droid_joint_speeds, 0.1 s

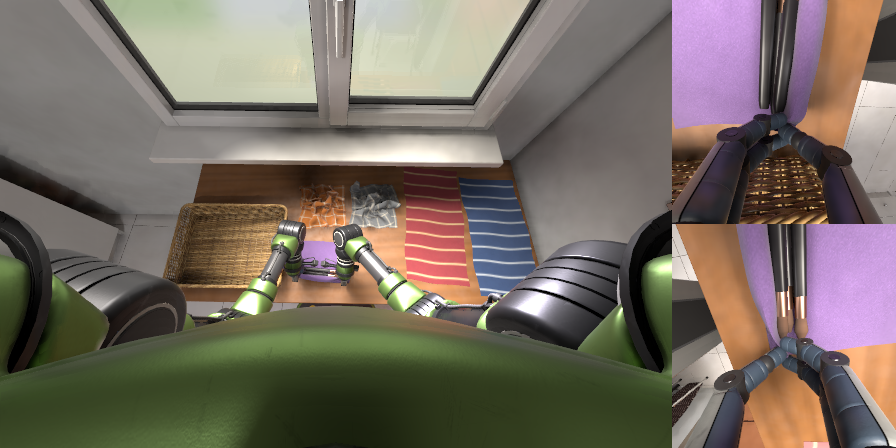R joints -35 -5 76 28 -106 39, 253 -32 48, -8 0 -100, 99 -8 -8, 0, tips 0 -6 146, 12 4 147, -12 4 147. L joints -16 -9 80 9 -115 12, 267 147 48, -9 0 -100, -99 8 9, 0, tips 0 2 145, 12 -5 147, -12 -1 145. Torso joints 798. Base. Head 0 69. Camera 88 0 1027, 36 0 -93, 0 -100 0

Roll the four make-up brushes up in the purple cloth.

[0.01, 0.00, 0.02, 0.00, -0.02, 0.00, 1.00, 0.000, 0.000, 0.000, 0.000, 0.000, 0.000, 0.000, 0.000, 0.000, 0.00, 0.00, 0.00, 0.00, 0.00, 0.00, 1.00, 0.000, 0.000, 0.000, 0.000, 0.000, 0.000, 0.000, 0.000, 0.000, 0.000, 0.000, 0.000, 0.00, 0.00, 0.00]
